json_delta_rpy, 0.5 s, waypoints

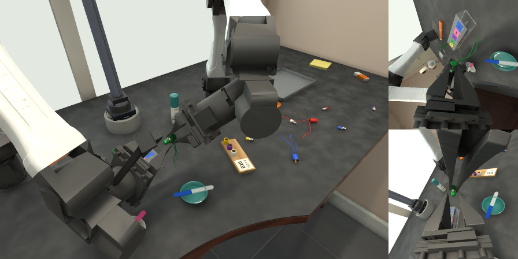R 288 -2 133, -45 86 -22, 86 35 -38, 23. L 275 29 128, -38 -72 -58, 70 19 -69, 13. Camera 623 -146 447, -66 43 -61, 54 84 0

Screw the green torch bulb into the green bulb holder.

{"right": {"position": {"x": -0.4, "y": -0.6, "z": 0.4}, "rotation": {"roll": 18.0, "pitch": -36.5, "yaw": 3.4}}, "left": {"position": {"x": -0.1, "y": 0.1, "z": 0.0}, "grip": 0.04}}
